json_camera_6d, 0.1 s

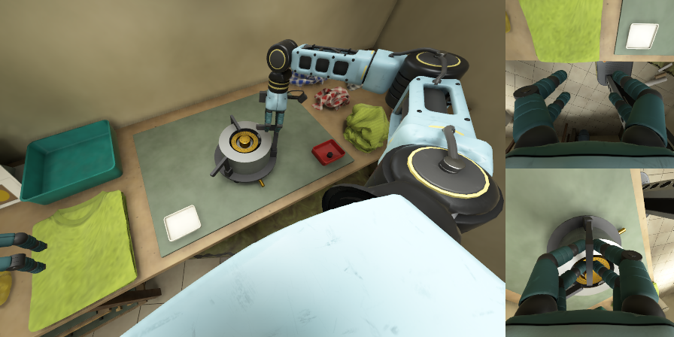R 68 -145 642, -5 67 74, -4 74 -67, 3, tips 18 -10 130, 19 9 130, -19 9 131, -19 -10 131. L -407 168 307, 2 50 86, 89 -41 22, 62, tips 19 39 131, 19 -39 131, -19 -39 131, -19 39 131. Base. Head -34 59. Camera 664, 0 -51 -86
{"right": {"position": [0.068, -0.145, 0.642], "rotation": [0.998, 0.064, 0.011, -0.039, 0.738, -0.674], "gripper": 0.003, "thumb": [0.018, -0.010, 0.130], "index": [0.019, 0.009, 0.130], "middle": [-0.019, 0.009, 0.131], "ring": [-0.019, -0.010, 0.131]}, "left": {"position": [-0.407, 0.168, 0.307], "rotation": [-0.463, -0.762, 0.452, 0.886, -0.409, 0.218], "gripper": 0.062, "thumb": [0.019, 0.039, 0.131], "index": [0.019, -0.039, 0.131], "middle": [-0.019, -0.039, 0.131], "ring": [-0.019, 0.039, 0.131]}, "base": [0.000, 0.000, 0.000], "head": [-0.591, 1.030]}

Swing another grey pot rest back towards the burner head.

{"right": {"position": [0.067, -0.139, 0.642], "rotation": [0.998, 0.063, 0.013, -0.039, 0.764, -0.644], "gripper": 0.000, "thumb": [0.018, 0.016, 0.113], "index": [0.019, -0.031, 0.098], "middle": [-0.019, -0.032, 0.097], "ring": [-0.019, 0.030, 0.099]}, "left": {"position": [-0.407, 0.168, 0.306], "rotation": [-0.463, -0.762, 0.452, 0.886, -0.409, 0.217], "gripper": 0.061, "thumb": [0.019, 0.039, 0.131], "index": [0.019, -0.038, 0.131], "middle": [-0.019, -0.039, 0.131], "ring": [-0.019, 0.039, 0.131]}, "base": [0.000, 0.000, 0.000], "head": [-0.591, 1.029]}
